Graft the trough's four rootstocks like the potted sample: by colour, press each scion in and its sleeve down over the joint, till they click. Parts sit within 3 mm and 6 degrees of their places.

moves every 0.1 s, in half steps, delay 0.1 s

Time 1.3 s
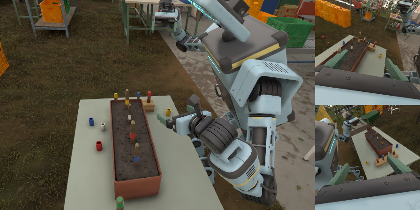C536 R515575532496545411400504506110e558611604 L521601390457535584589499546110e594641346

hold
R500496500 L500496500
R500484500e507480506 L500484500e511476490
R502470499e512462507 L500470500e517456485
R503458501501500502500e510452507 L502458499e516446486
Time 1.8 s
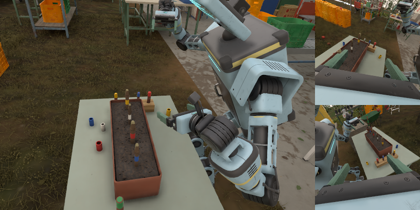C536 R515571531496545411400504507110e559607604 L521597390457535583589500546110e596636344

R501450502e507446506 L502450499501500502500e511442486
R500446500e504444505 L500446500e508440485
R502452499e505450502 L500454500e507446490
R500456500498500501500e507456501 L500458500e506452495
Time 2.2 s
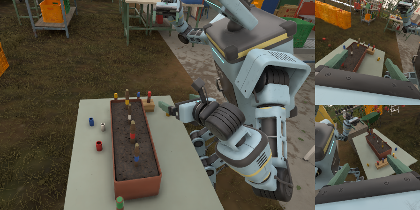C536 R515560532496545411400503506110e560595605 L521585390457534584589500546110e598623341

R500460500e507458501 L500460500e507454497
R500460500e506456499 L500458500e507452497
R500458500e506454499 L500458500e507450497
R500460500e508454498 L500460500e508452498
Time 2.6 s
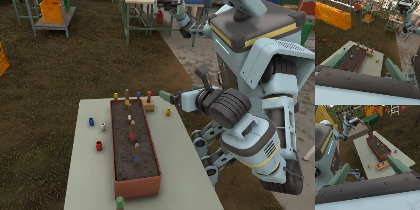C536 R515551532496545411400503506110e561585605 L521576390457534584589500546110e599612341

R500460500e508454498 L500460500e511452499
R500460500e510452498 L500460500e513448499
R500466500e513454499 L500466500e517448499
R497478499e517462499 L500480500e519454502
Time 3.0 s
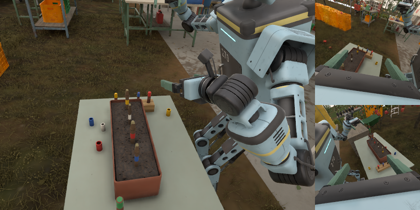C536 R515542532496545411400503506110e564575605 L521568390457534584589500546110e602601340

R496492500501500497500e514474498 L498492501499500498500e517468499
R496504500 L498504501e510484498
hold
L500496500500500500500
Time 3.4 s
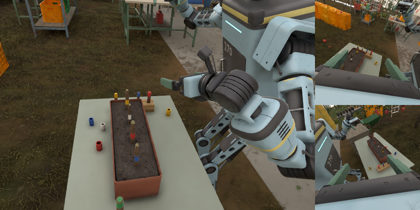C536 R514542531497545411400504506110e566572605 L521568390458535584589499546110e604597340

hold
hold
B502501504
B507505515
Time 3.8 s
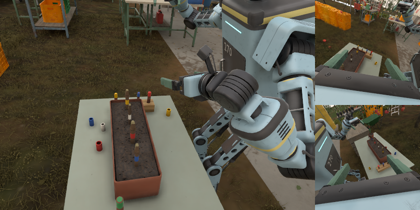C536 R514542531497545411400504506110e565572604 L521567389457535583589499546110e604597340

B515511531
B522517546
B527522557
B530524565
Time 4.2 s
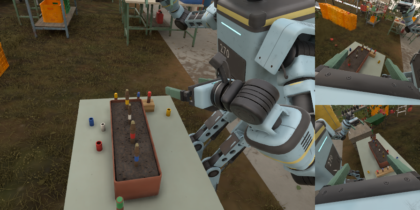C536 R499542510508545411400504493110e540572589 L524567370447535577582500557110e613597332

B531525568
B530525566
B528523560
B524519552
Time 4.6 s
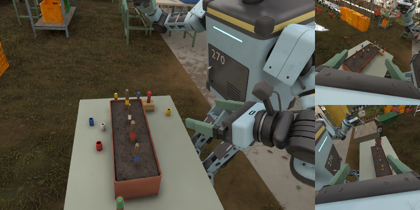C536 R482542473526545415404504473110e506572559 L534567341432535565569499572110e629597322

B517514539
B510508523
hold
hold
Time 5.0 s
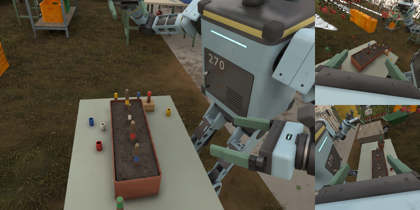C536 R477542457533545417406504465110e494572545 L540567330427535559563499578110e636597319

hold
hold
hold
hold
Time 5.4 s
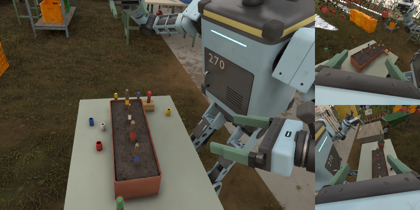C536 R477541459532545417406504466110e495572546 L540567331428535559563499577110e636597319

hold
R501512506503500501500
R502530510504500500490 L500500500
R504556518508502503500
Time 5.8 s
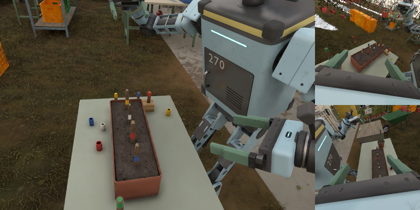C536 R478545460532547418406505466109e496572548 L540567331428535559563500577110e636597319

R504580527513502505483
R507598534519502507500
R511606537524502509491
R512608539527504510500
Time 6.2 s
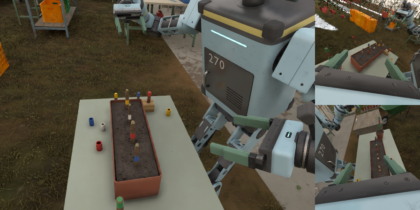C536 R479565467528559424405504468083e506577556 L540567331428535559563500577110e636597319

R512608539527504510492
R513610538529504511500
R515608537531504510491
R516608539531504510500
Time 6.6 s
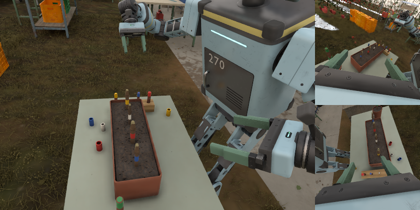C536 R482589475520575437404503473066e517583560 L540567331428535559563499577110e636597319

R519608540531504510491
R522606538531504510500
R526602536528504509491
R538598533524504509500
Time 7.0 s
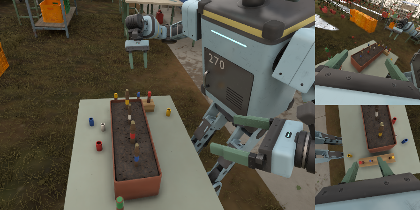C536 R486613484512589455403502476048e528588563 L540567331428535559563500577110e636597319

R549592528521502508496
R551582514516502506500
R547574502511502504500
R530556497
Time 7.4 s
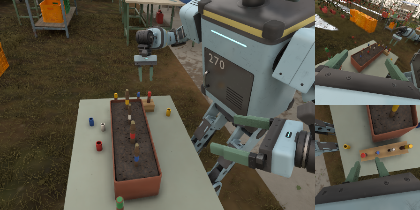C536 R497632487507594466402500478044e542593564 L540567331428535559563500577110e636597319

R509536496
R501518497
hold
hold
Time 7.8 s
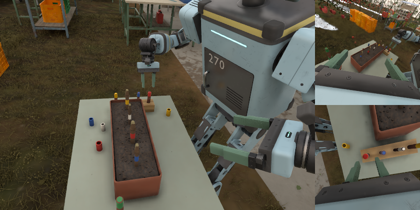C536 R499637486507594467402500478044e544594564 L540567331428535559563500577110e636597319

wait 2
R503512496e504510494
R505526491500500500495e507514490
R507540488e506516489
R508550485501500502497e507518486
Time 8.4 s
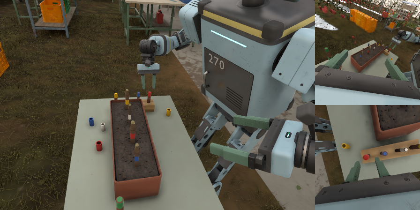C536 R499641485507594467402500478039e545596562 L540567331428535559563500577110e636596319

R508554483e508524483
R503550483500500500500e507524481
R502542486
R502528490
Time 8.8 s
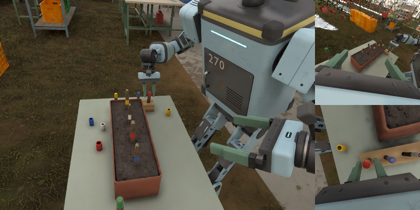C536 R501652481507594467402500478036e546601559 L540567331428535559563500577110e636596319

R502516495
hold
R500500500
R500498500500500500490
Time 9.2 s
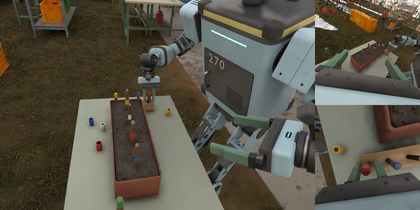C536 R501655480507594467402500478036e546602558 L540567331428535559563500577110e636597319

hold
hold
hold
R500500500500500500481
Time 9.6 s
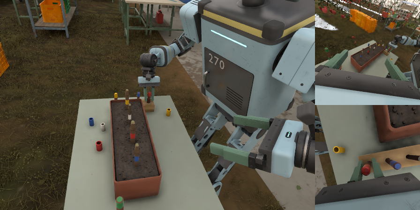C536 R501655480508594467402500478026e546602558 L540567331428535559563500577110e636597319

hold
hold
hold
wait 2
R500486500
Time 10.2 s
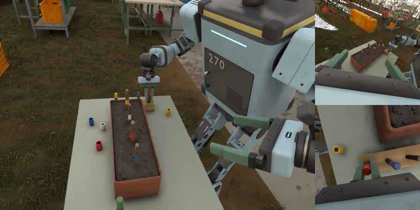C536 R501655480507594467402500478017e546602558 L540567331428535559563500577110e636597319

R500470500
R500454500
R500440500
R496434495500502500500
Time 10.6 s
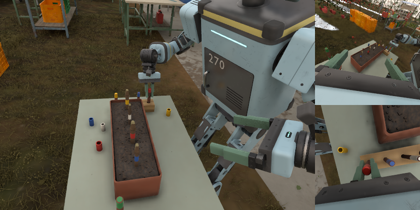C536 R501645480507594467402500478017e543599560 L540567331428535559563500577110e636597319

R487434486500504500500
R468432469500510500500e441508477
R453432451500516500500e421518458
R446430441500520500500e406512447
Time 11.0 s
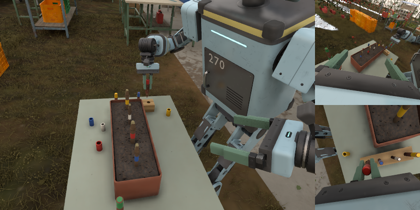C536 R495630474505594467401500486017e531600555 L540567331428535559563500577110e636597319

R445428440500524500500e395486454
R452424441500528500500e395464459
R463420440498532501500e406474447
R478416440498534501500e414476439
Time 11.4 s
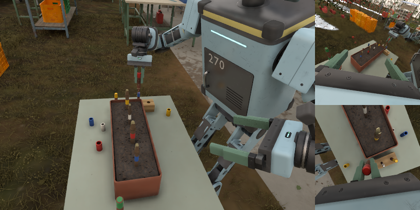C536 R484613461498594467400500506017e509596544 L540567331428535559563500577110e636596319

R492416440500534500500e418470433
R500410443501536502500e417452431
R509410443498538501500e419438432
R518414445498538501500e423428430
